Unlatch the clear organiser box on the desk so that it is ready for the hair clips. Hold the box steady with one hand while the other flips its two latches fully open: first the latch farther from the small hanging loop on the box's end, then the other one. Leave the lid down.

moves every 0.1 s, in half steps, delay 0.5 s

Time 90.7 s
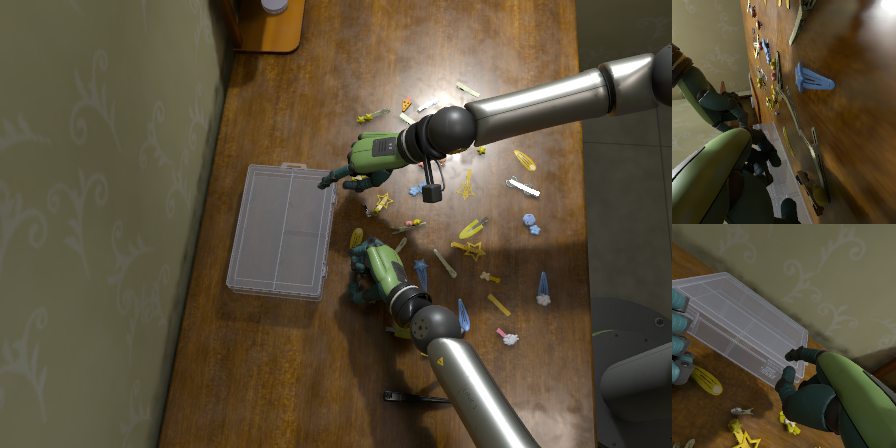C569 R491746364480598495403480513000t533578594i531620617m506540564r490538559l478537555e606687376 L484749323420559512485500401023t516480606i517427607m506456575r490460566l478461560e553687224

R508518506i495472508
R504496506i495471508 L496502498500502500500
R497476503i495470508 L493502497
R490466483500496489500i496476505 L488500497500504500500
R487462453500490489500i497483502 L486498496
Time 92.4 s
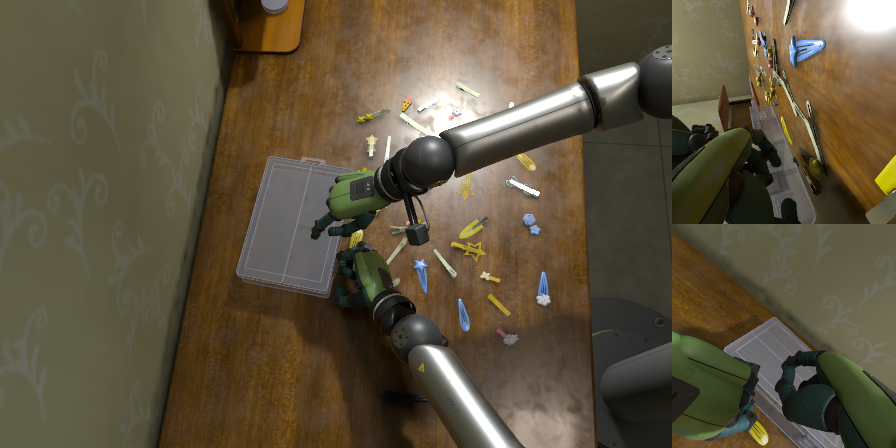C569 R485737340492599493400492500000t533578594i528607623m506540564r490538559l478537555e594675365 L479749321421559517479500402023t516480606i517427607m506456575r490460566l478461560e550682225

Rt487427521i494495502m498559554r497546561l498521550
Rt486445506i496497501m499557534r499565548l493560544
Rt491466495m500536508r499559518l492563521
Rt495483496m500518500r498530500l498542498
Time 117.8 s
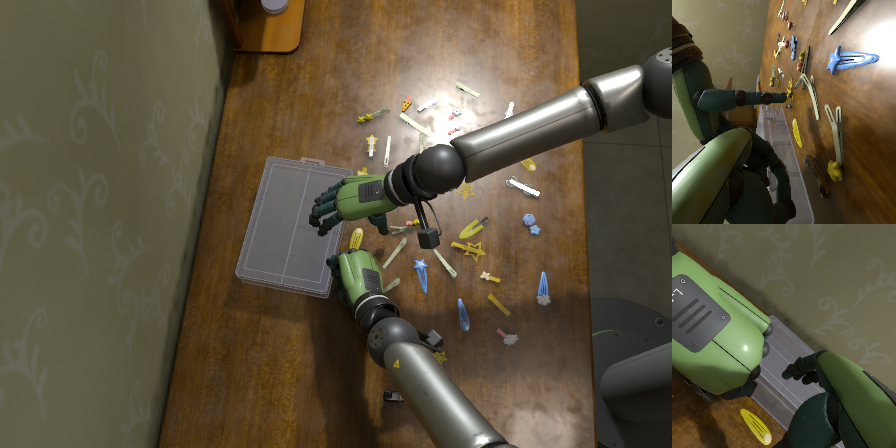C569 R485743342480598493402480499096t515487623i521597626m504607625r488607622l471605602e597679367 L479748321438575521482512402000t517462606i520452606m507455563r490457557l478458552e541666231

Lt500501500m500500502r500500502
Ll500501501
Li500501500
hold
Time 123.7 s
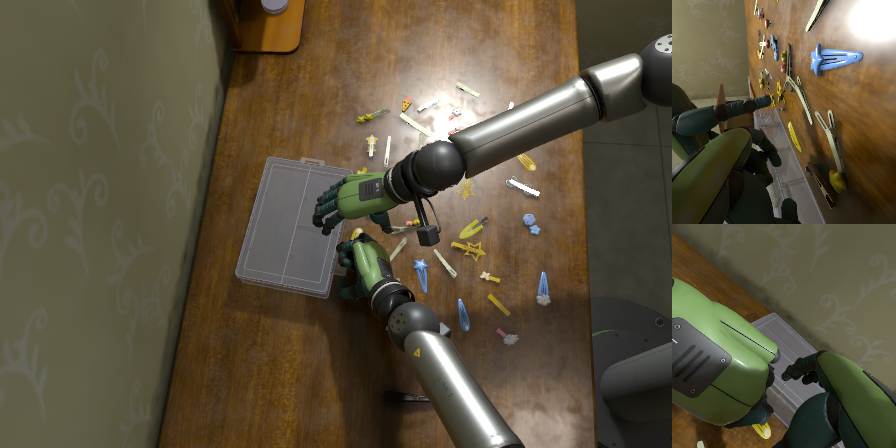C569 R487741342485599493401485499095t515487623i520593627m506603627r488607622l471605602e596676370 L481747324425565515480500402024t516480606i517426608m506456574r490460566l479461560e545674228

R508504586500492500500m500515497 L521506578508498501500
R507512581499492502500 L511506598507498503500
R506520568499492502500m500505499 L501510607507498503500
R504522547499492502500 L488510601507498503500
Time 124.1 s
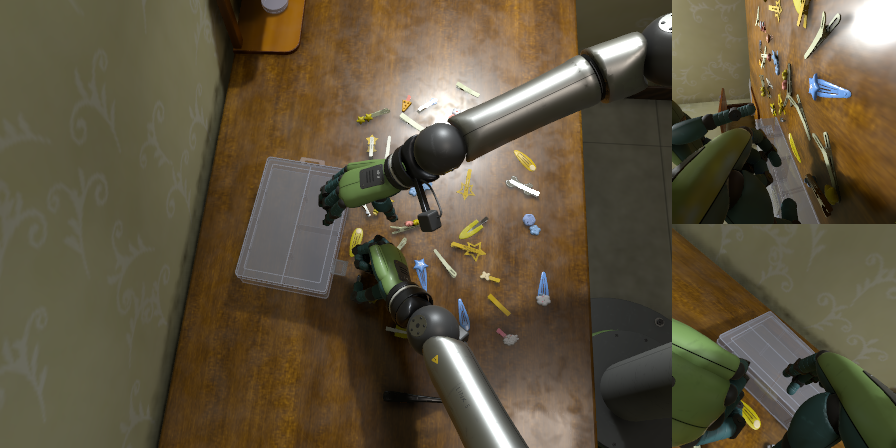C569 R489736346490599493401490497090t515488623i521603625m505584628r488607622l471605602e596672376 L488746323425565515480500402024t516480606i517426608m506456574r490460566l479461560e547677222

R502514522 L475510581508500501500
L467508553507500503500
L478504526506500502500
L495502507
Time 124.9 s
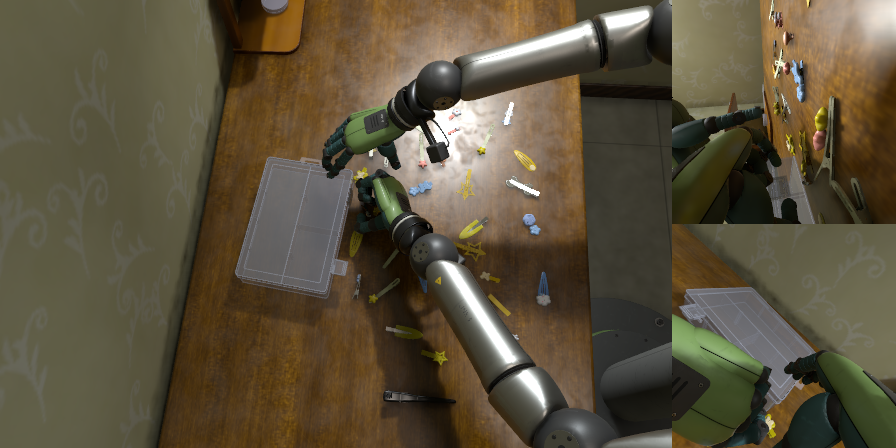C569 R491739369489599491402488488096t515487623i521605624m504606625r488607622l471605602e601673384 L487749356423561521481510402024t516480606i517426608m506456574r490460566l479461560e553689253

hold
L503496499
hold
hold
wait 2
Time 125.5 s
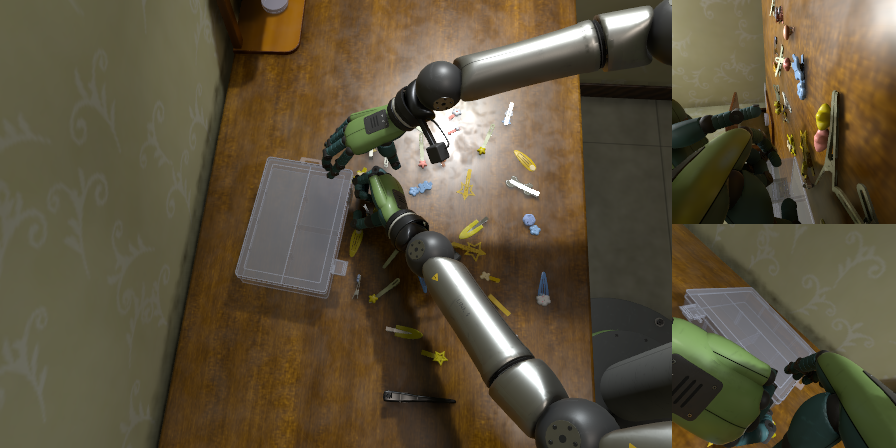C569 R491739369489599491402488488096t515487623i521605624m504606625r488607622l471605602e601673384 L486749357423560522481511402024t516480606i517426608m506456574r490460566l479461560e554689254

Ri499500500m500491500r499497500
Ri497500500m500470494r499477500l501490505
Ri495500499m501447474r500447485l504460505
Rm502450454r503440455l507438483
Rm501471458r503462447l506449456
Ri498501500m501491477l503478455
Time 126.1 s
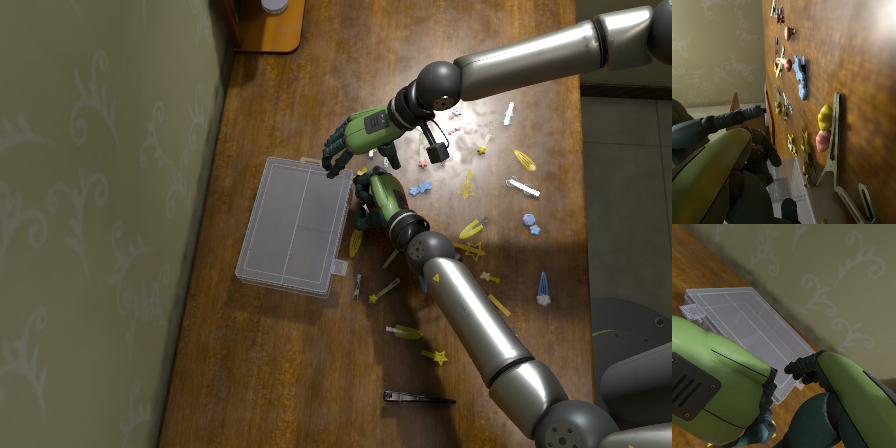C569 R491739369489599491402488488096t515487623i521605624m504606625r488607622l471605602e601673384 L487749357423560522481511402024t516480606i517426608m506456574r490460566l479461560e554689253

Rm501499492l501497477
Rr500501497l500501492
Rm500500499r500500498l500501497
R500510500
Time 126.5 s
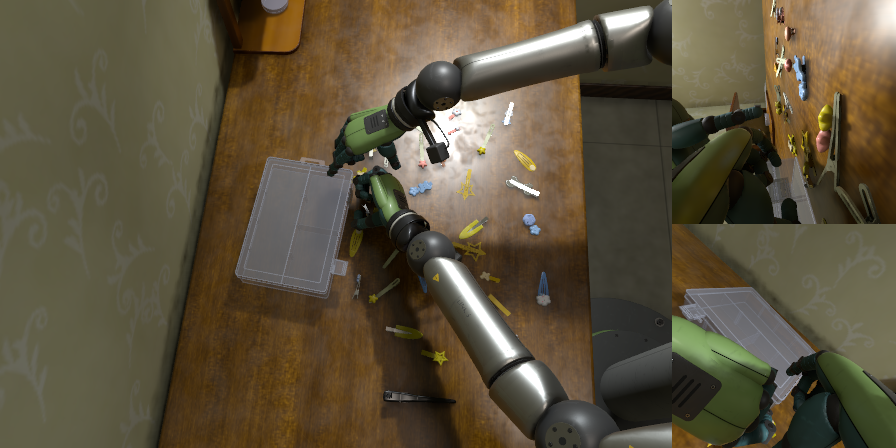C569 R491739369489599491402488488073t515487623i516605624m505547589r489543591l477549597e601673384 L487749357423560522481511402024t516480606i517426608m506456574r490460566l479461560e554689253

R500522500
R498530499
R498528499
R502528501
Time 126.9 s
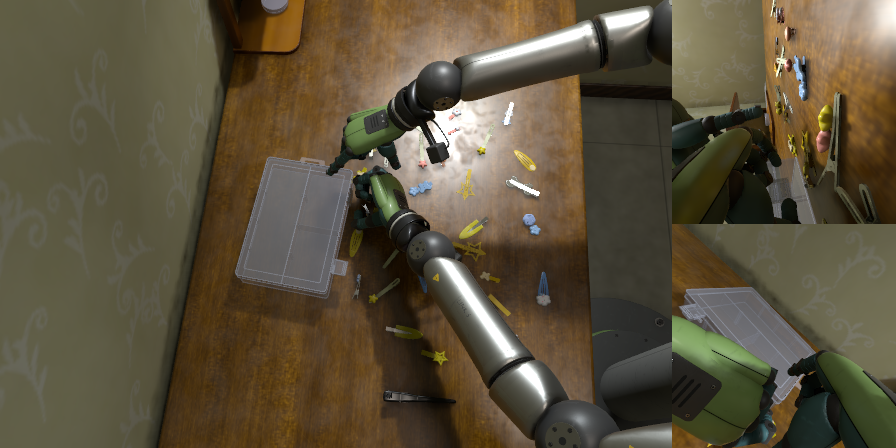C569 R491739369489599491402488488072t515487623i515606624m506544575r490540567l478538562e601673384 L487749357423560522481511402024t516480606i517426608m506456574r490460566l479461560e554689253

R504526500i501499501
R506524500
R506524500i501495502
Ri501494502
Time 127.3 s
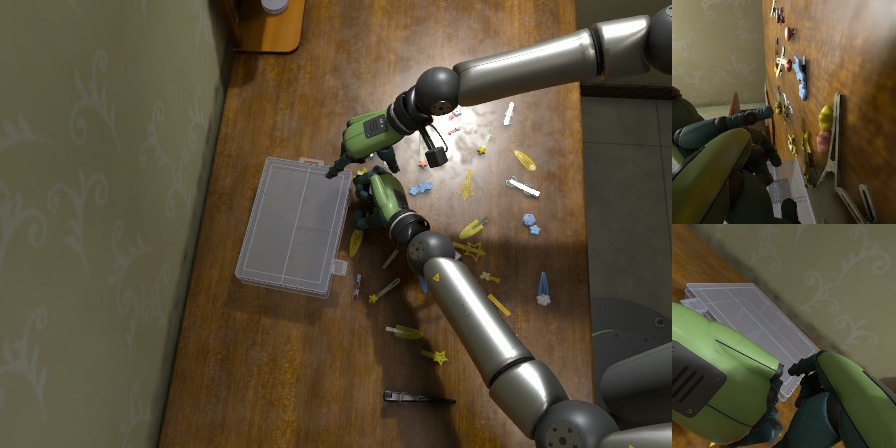C569 R490743369488599491402487488072t515487623i515607623m506543574r490540566l478539560e600675381 L487749357423560522481511402024t516480606i517426608m506456574r490460566l479461560e554689253

Ri501494503
Ri501494503
Ri502493503
hold
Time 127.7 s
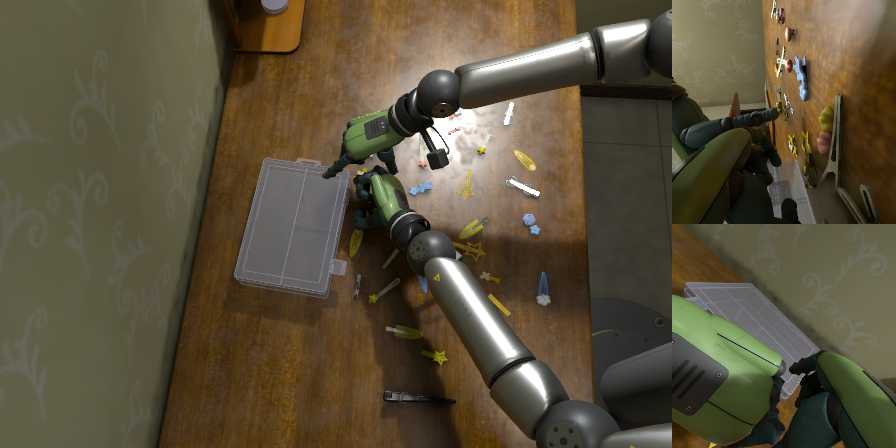C569 R490743369485598491402484488074t515487623i515609622m506543574r490540566l478539560e601676381 L487749357423560522481511402024t516480606i517426608m506456574r490460566l479461560e554689253

R507526499i502492503 L495502502500498500500
R507528499i501491503 L490502502
L488502504500498500500
R509528499i501490503 L485502505500496500500
L487504505
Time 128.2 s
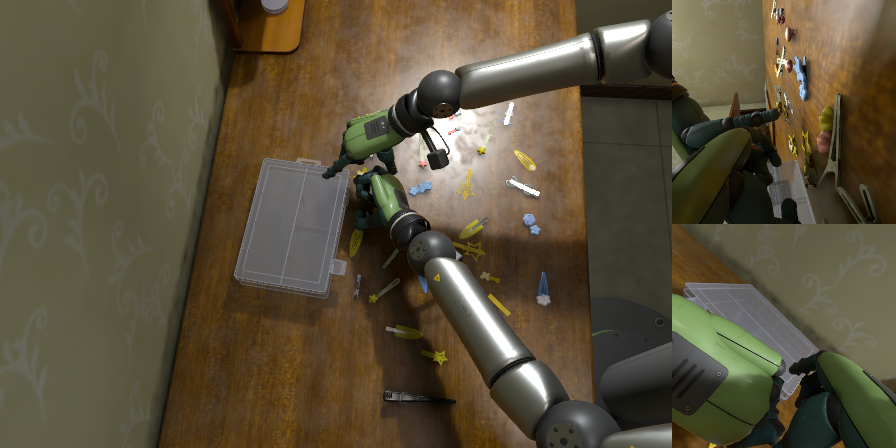C569 R490743369484598491402483488073t515487623i515609622m506543574r490540566l478539560e601676380 L487749357423560522481511402024t516480606i517426608m506456574r490460566l479461560e554689253

Ri502490504 L488502504
Ri502489504 L487502501
R509530499 L488502502
Ri501488504 L488502502
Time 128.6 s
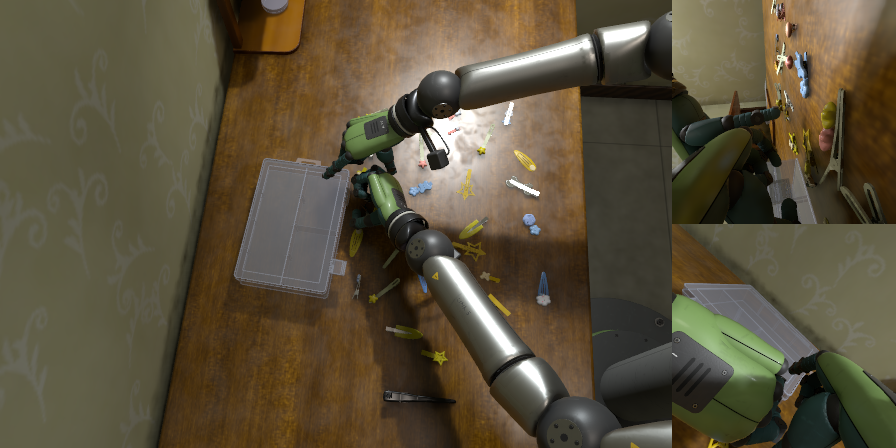C569 R489743369484598491402482488073t515487623i515608623m506543574r490540566l478539560e601676380 L485749357423560521482511402024t516480606i517426608m506456574r490460566l479461560e554689255

L488502504
Ri501488504 L488502504
L498502499
hold
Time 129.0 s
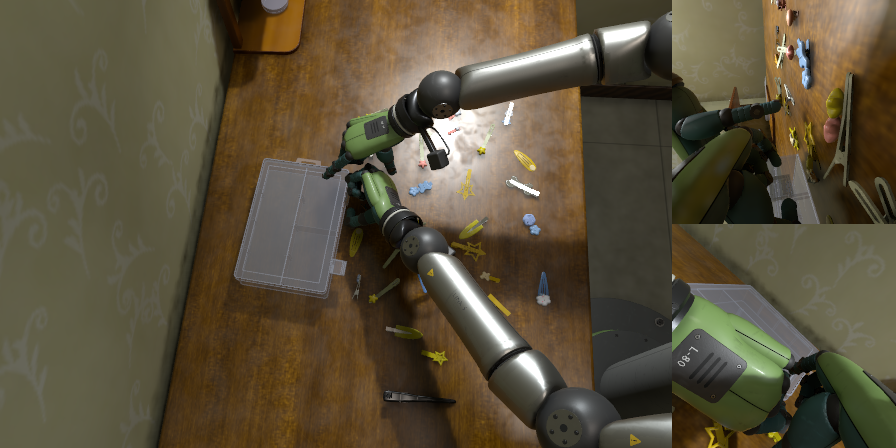C569 R489744369483598491402482488073t515487623i515608623m506543574r490540566l478539560e601677380 L483749358422560520484511402024t516480606i517426608m506456574r490460566l479461560e554689257

Li499500500
hold
hold
Ri502487504
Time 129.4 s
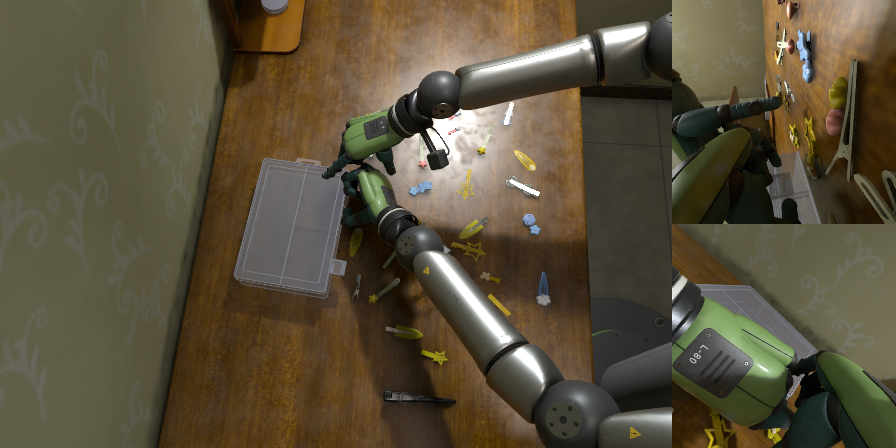C569 R489743369483598491402482488072t515487623i515607623m506543574r490540566l478539560e601677380 L481749358423560520484511402024t517480606i517427607m506456574r490460566l479461560e553687259

Lt500498500i500502500
L495502502t501495500i501505500
L493502501
Ri502486504 L493502501i500505500
Lt500498500i500505500
Lt499500500
Lt499503500i501504501
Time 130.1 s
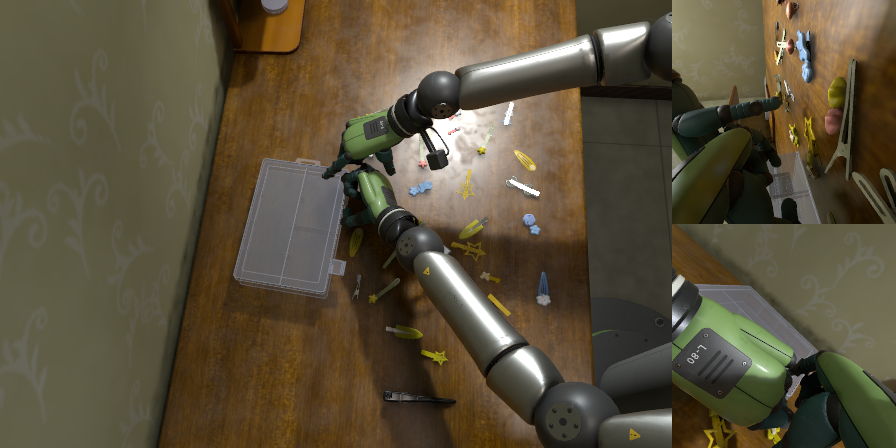C569 R489743369483598491402482488072t515487623i515607623m506543574r490540566l478539560e601677380 L481749358422560520484511402023t516480606i516427607m506456574r490460566l479461560e553688258

Ri502485505 Li501504501
Li500504500
Ri502484505 Li500505500
Li500502500
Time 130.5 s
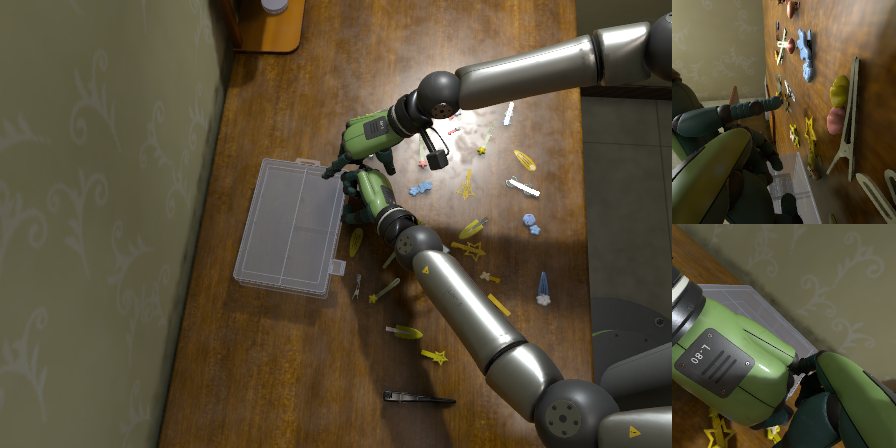C569 R489743369483598491402482488073t515487623i515607623m506543574r490540566l478539560e601677380 L481749358423560520483511402016t518476606i517433607m506456574r490460566l479461560e553687259

L493504497t500495499i501504498m500500499r500500499l500499499
L491504496t500488497i502509495m500500497r500500497l501500498
Lt501483494i503514491l501500497
Ri502485504 Lm500500497r500500497l501499497
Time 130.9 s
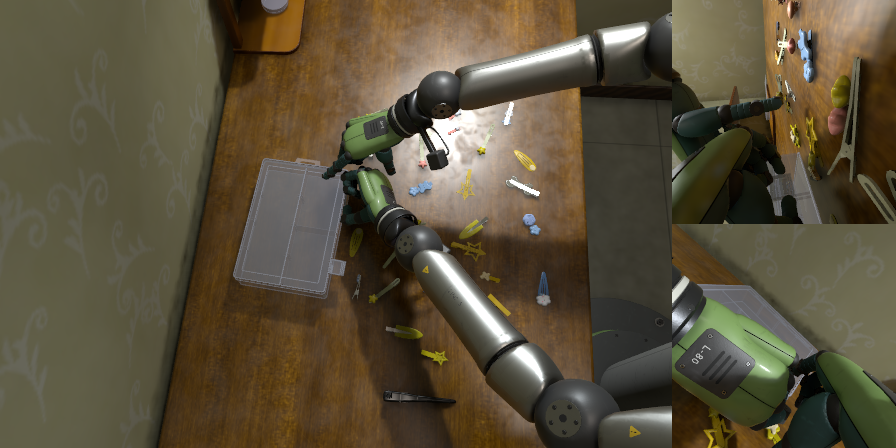C569 R489743369483598491402482488072t515487623i515607623m506543574r490540566l478539560e601676380 L481748358423560520483511402016t517477606i518437608m506456574r490460566l479461560e553687259

Lt500486494i502516491m500500497r500500497l501500497
Lm500500497r500500497l500500498
Lm500500497r500500497l500500498
Ri502482505 L497502501
L500502500m500500497r500499497l500499498
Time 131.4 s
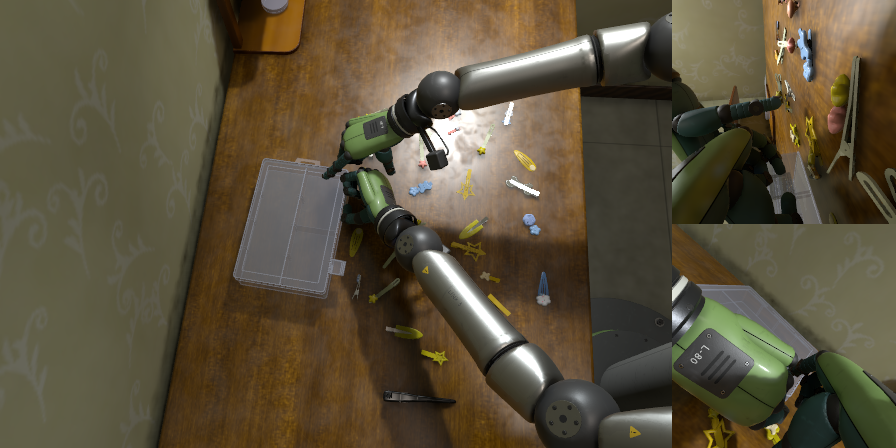C569 R489743369483598491402482488072t515487623i515606624m506543574r490540566l478539560e600676380 L481748358422560520484511402012t518474606i520438608m506456572r490460564l479461558e553687259

R513532499i502481505 L503504499
L504504500m500500497l500499498
Lr499499498
Ri502480505
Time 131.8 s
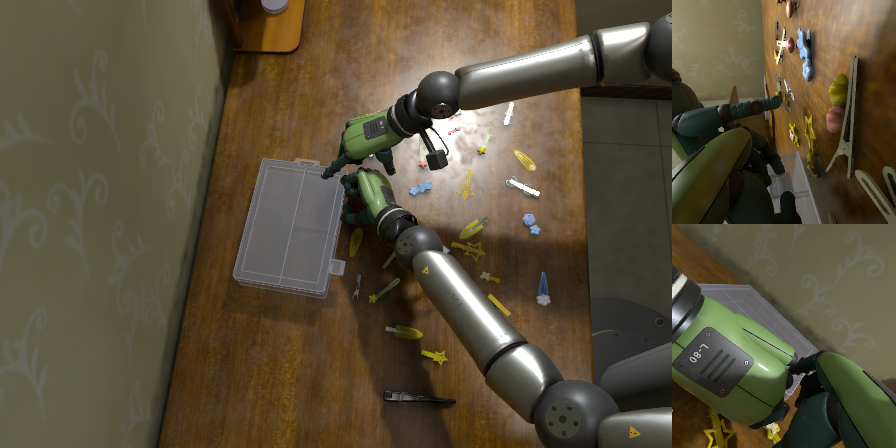C569 R489744369483598491402482488073t515487623i515608623m506543574r490540566l478539560e600676379 L481749358423560520484511402011t517473607i518438608m507456569r490460561l479461555e553687259

Lm500499498r499499499l500499499
hold
Ri502480505
hold
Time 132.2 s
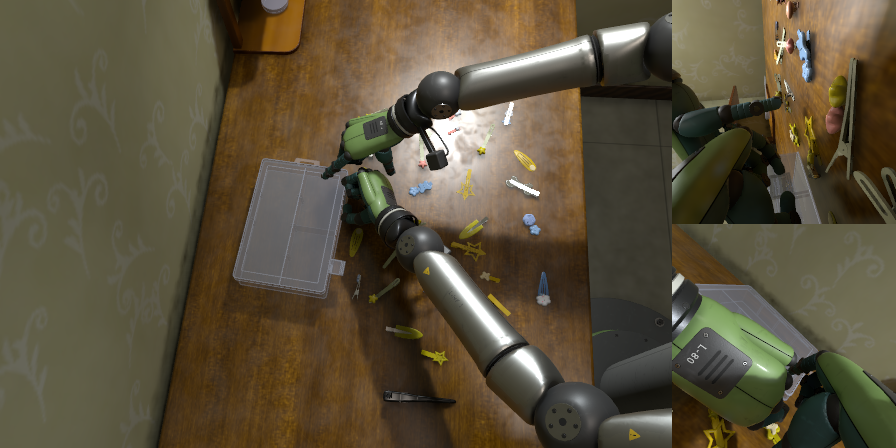C569 R489744369483598491402482488073t515487623i515607623m506543574r490540566l478539560e601677380 L481749358422560520484511402011t517473608i518437608m507456564r490459557l479459552e553688258

Ri502479505
hold
L504504500
L507504499
Ri502478505 L509504499
Ri502479505
hold
Ri502480505
hold
Ri502481505 L509504499
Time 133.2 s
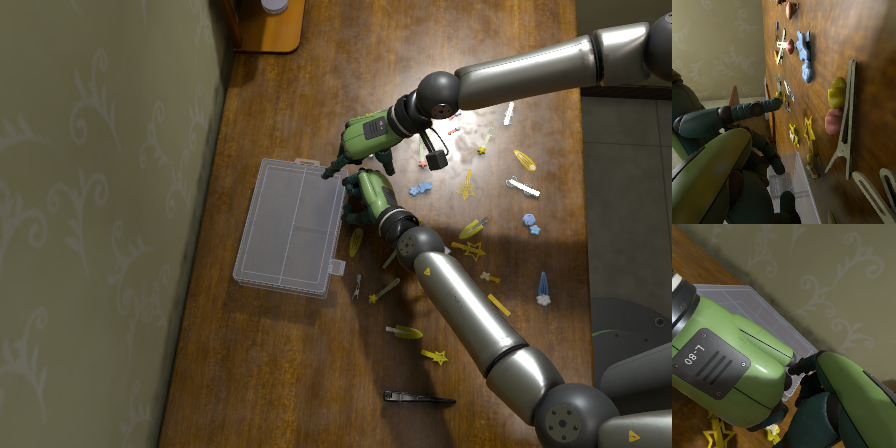C569 R489743369483598490402481488072t515487623i515607623m506543574r490540566l478539560e601677380 L482748358422560520484511402011t517472608i518437609m507455562r490458556l478458551e553688258

L512504498
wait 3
R514532502 L511504500
Ri501483504
L511504500i504518488r500499500
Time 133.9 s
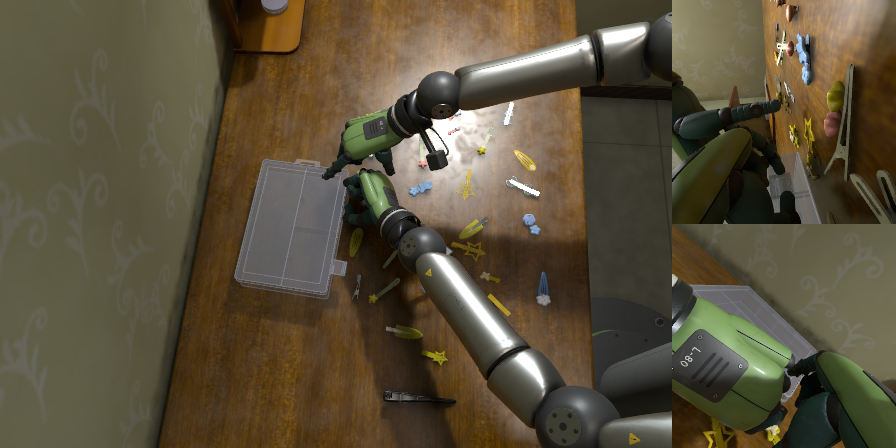C569 R489743369482598490402481488071t515487623i516605624m506543574r490540566l478539560e601677380 L482748357422560520484511402011t517472608i518437609m507455562r490458556l478458551e554688257

Ri501484504
hold
Ri500485504
hold
L513504501
Ri500486503
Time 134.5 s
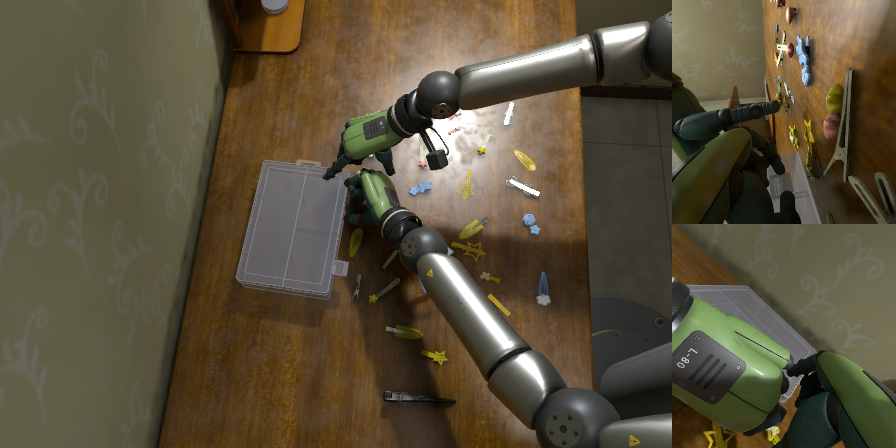C569 R489743369483598490402481488071t515487623i516604624m506543574r490540566l478539560e601676380 L483748357422560519484511402011t517472608i517437609m507455562r490458556l478458551e554689257

Ri500487503 L513506501
hold
Ri501489503
L504508502
Ri501490503 L504508502499500497500
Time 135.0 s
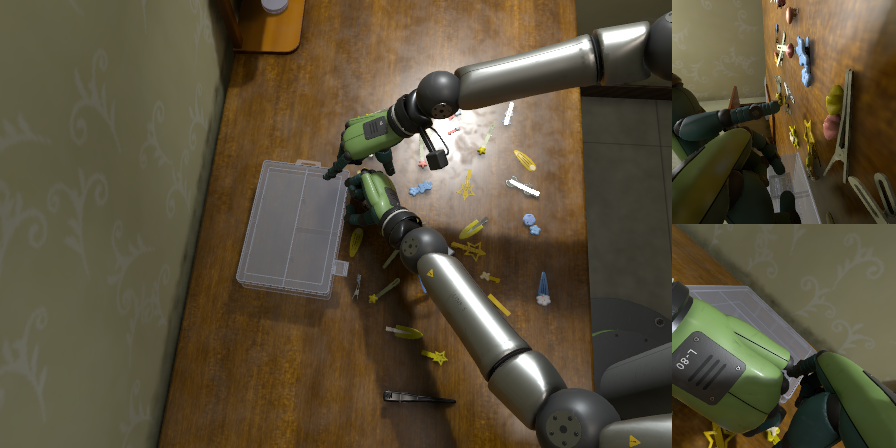C569 R489743369483598490402481488071t515487623i516604624m506543574r490540566l478539560e601676380 L483748357422560519484511402011t517472608i517437609m507455562r490457556l478458551e554689257

L504502502498500488500
Ri501490503 L503498499497500481500
L503498499497500477500
L501498498496500479500t501490494i504516489
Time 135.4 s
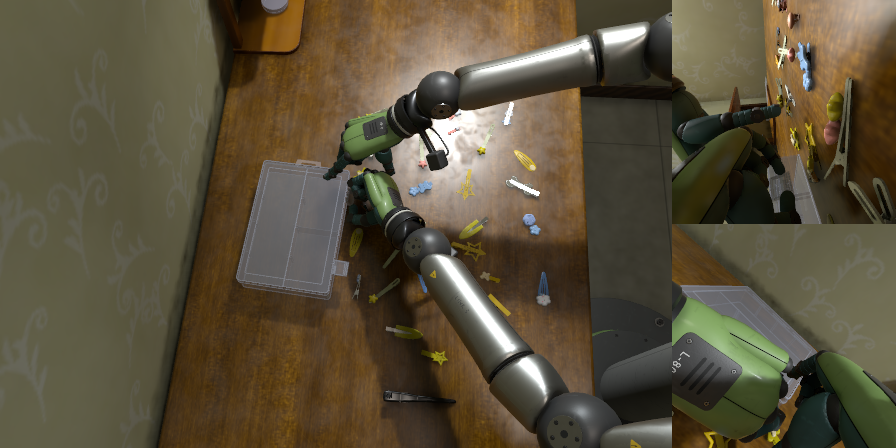C569 R489743369483598490402482488070t515487623i515603625m506543574r490540566l478539560e600676380 L484748357422560520484511402011t517472607i518437609m507455562r490457556l478458551e554689256

Ri500489503 L498500499497500486500t500495496i502512493r500499499
Ri500489503 Lt500495496i501510494
Lt501491497i499505501m500500501r500500501
Ri501490503 Li500505501l500500501
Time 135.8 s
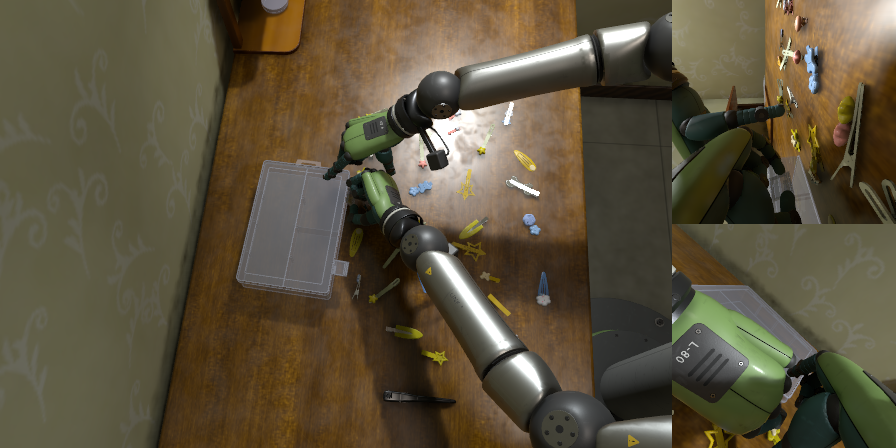C569 R489743369483598490402482488071t515487623i515604624m506543574r490540566l478539560e601676380 L484748357427565519485511402011t517472607i518437609m507455562r490457556l478458551e550684256

Ri501491503 Lt501490496i501506499m500500502r500501501
L501500507t501488495i501507498l501500501
Lt502486494i502509496
Lt502485493i502510495
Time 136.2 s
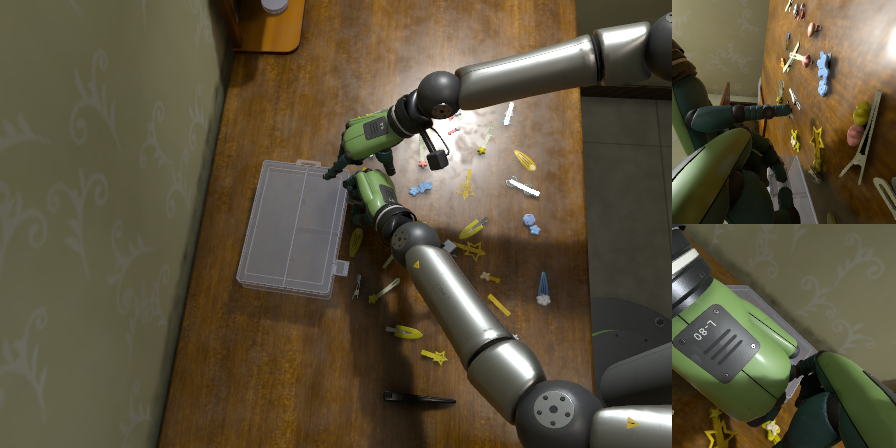C569 R489743369483598490402482488071t515487623i515604624m506543574r490540566l478539560e601676380 L485748356434573517486511402002t517469604i520449602m507455562r490456556l478458551e545675258

L497502501500500500500t502484492i502511493
Ri501490503 Lt502483491i503511492
Lt502483490i503512490m500500499
Ll500500499
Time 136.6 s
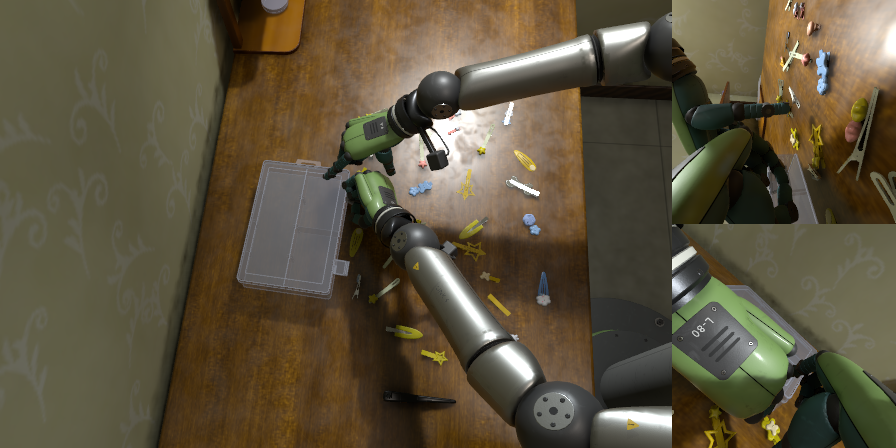C569 R489743369483598490402482488071t515487623i515605624m506543574r490540566l478539560e601677380 L485748355434573517486511402000t518465605i520453604m507455564r490457557l478458552e545675257

Lr500499499
hold
Lt501490494i501504494m500500502r500501501l500501501
Lt500503499i498487501m500503504r500502504l500501503
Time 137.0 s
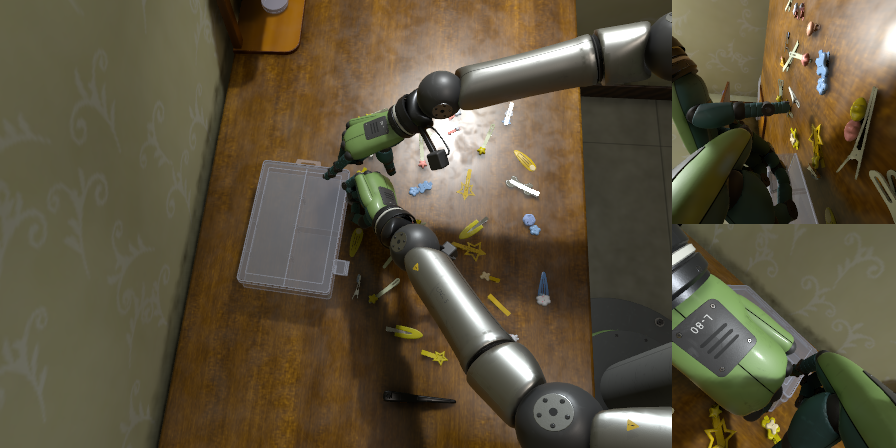C569 R489743369483598490402482488072t515487623i515606624m506543574r490540566l478539560e601677380 L485748355434573517486511402000t518463606i520454606m507455564r490458557l479458552e545675257

Lt499512501i497480502m500501509r500501506l501503506
Lt499514502i497479503m500499507r500501504l501502507
L497502501t499511502i497483501m500499506
Ri501491502 Lt500505500i498489500r500500502
Li499493500r500500502
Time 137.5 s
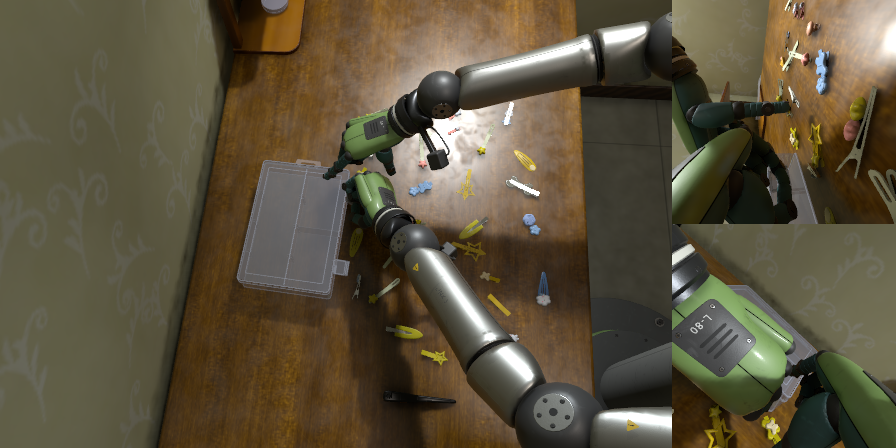C569 R489743369483598490402482488072t515487623i515605624m506543574r490540566l478539560e601677380 L484748355434573517487511401000t518463606i520453606m507455564r490457557l478459551e545675257

Ri501492502 Li500499500r500500502
Li500503500r500500502
Ri501493502 Li501504500
Ri501494501 Lr500501501
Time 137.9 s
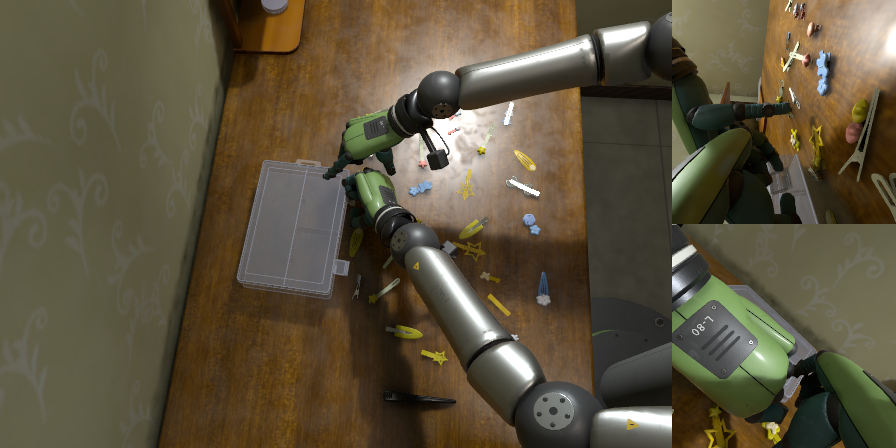C569 R489743369483598490402482488072t515487623i515605624m506543574r490540566l478539560e601677380 L485748355434573517486511402018t517476607i517431608m507456572r490459562l479461559e545675257

Lr500501501
Ri501495501 Li500501500
Ri501496501
L497504501
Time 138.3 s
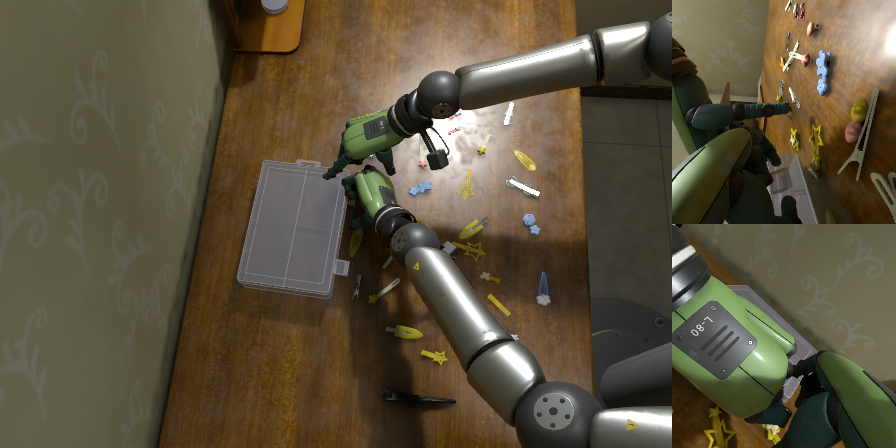C569 R489743369483598490402482488071t515487623i515605624m506543574r490540566l478539560e601677380 L485748355434573517486511402022t517478606i516426608m507456574r490459565l479461559e545675257

Ri501497501 L497504503
hold
Ri500497500
hold
Ri500498500
Ri501498500 L497506503497500503500
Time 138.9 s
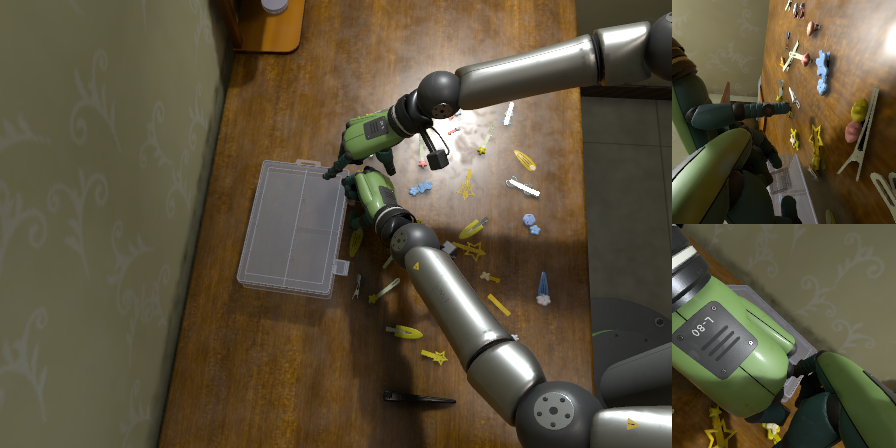C569 R489743369483598490402482488072t515487623i515606624m506543574r490540566l478539560e601677380 L485748356434573517486511402020t517478606i517429608m507456574r490460566l479461559e545675257

L493508506493500512500
Ri501498500 L492512510490502518500
L488516508488502519500
Ri501498500 L489514506490500513500
L493508501495500507500
L496504498499500502500
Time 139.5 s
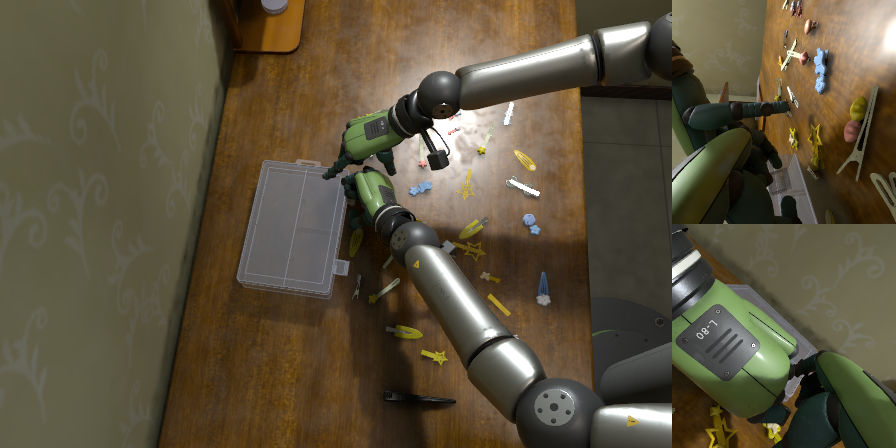C569 R489743369483598490402482488072t515487623i515607623m506543574r490540566l478539560e601677380 L484748356432572516486509401020t517478606i517429608m507456574r490460566l479461559e545675258

Lm499500501
hold
Lt500495500i500505500
hold
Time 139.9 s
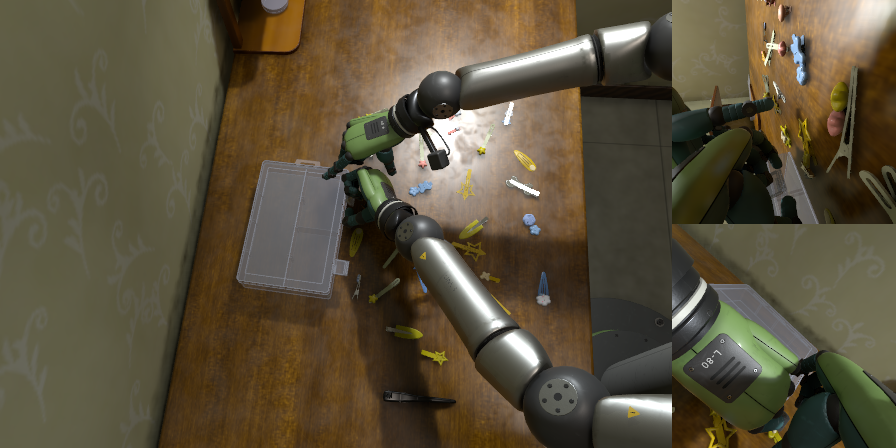C569 R489744369483598491402482488073t515487623i515608623m506543574r490540566l478539560e601677380 L482750357425565512485500401020t517478606i517429608m507456574r490460566l479461559e548679262

Li501505500
Li500500499
Lt501499500
Lt501498500
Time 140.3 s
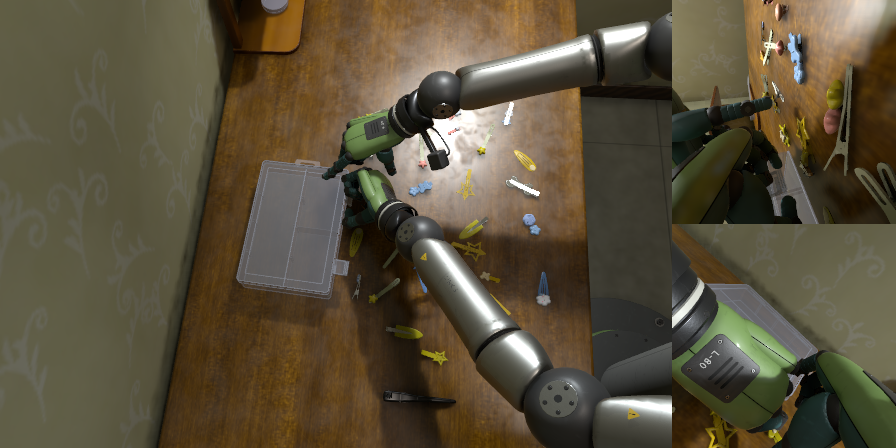C569 R489744369483598490402482488073t515487623i515608623m506543574r490540566l478539560e601677380 L482750357424564512485500401020t517477606i517429608m506456574r490460566l479461559e549680262

Lt501497500
Lt500497499i501505499m500500499r500500499
Lt500494497i501508497m501500497r500500497l501500497
hold
Lt500494498i501507498m500500497r500500497
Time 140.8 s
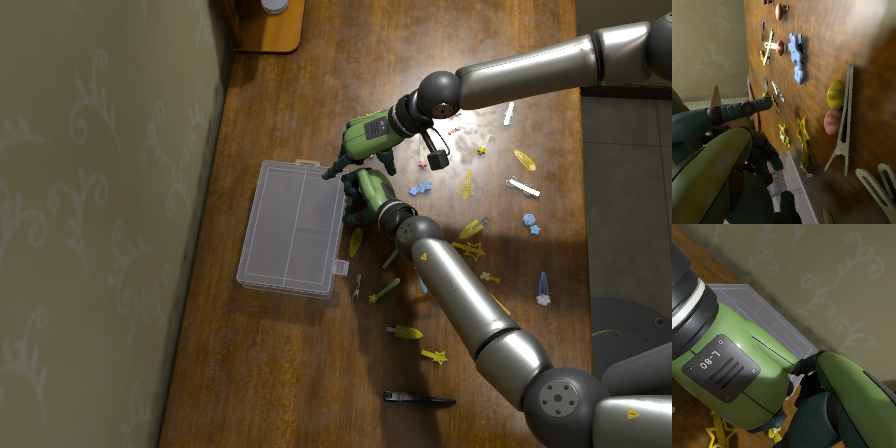C569 R489744369483598490402482488073t515487623i515608623m506543574r490540566l478539560e601677380 L482750357424564512485500401013t517472606i517432607m506456574r490460566l479461559e549680262

Lm500500497r500500497l501500497
Ri500497500 L502500501m500500497r500500497
L509496499t501494498m500500497r500500497l500500498
L512492498m500500497r500500497l500500498
L512490498
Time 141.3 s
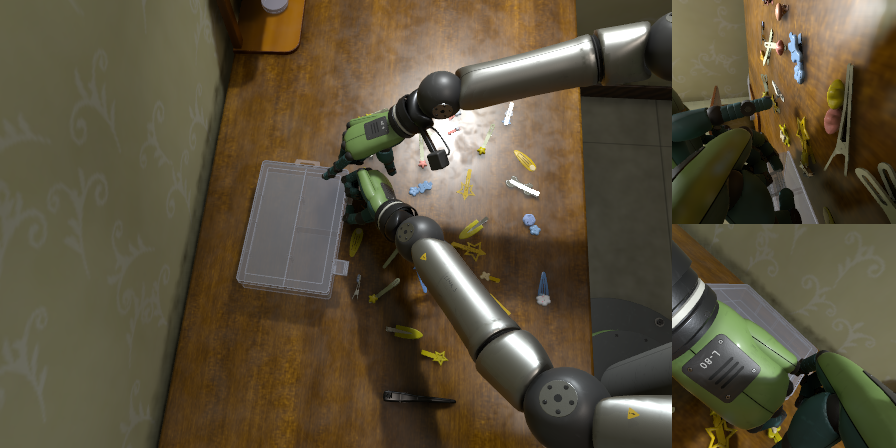C569 R489744369483598490402482488073t515487623i515608623m506543574r490540566l478539560e601677380 L482750357424564512485500401010t517470605i517434607m507456572r490460563l479461557e549680262

L509486499t501495498i501506498m500500497r500499498l500499498
L506484500m500500497
L502488501l500499499
Lt500495498i501505498m500499498r499499499l500499499
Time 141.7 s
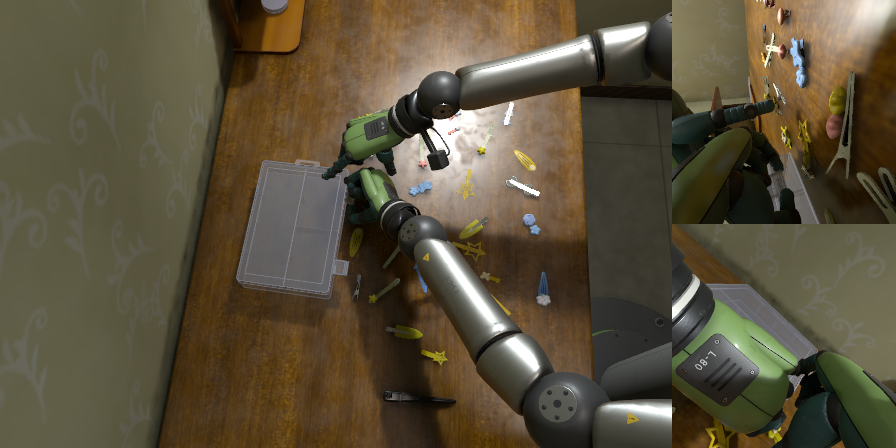C569 R489744369483598490402482488073t515487623i515608623m506543574r490540566l478539560e601677380 L483750357424564512485500401010t517470606i517434607m506456568r491460560l479461554e549680260

Ri501497501
Lt500496498m500499499r499499499l500499499
Lr500498499l500499500
L500500500
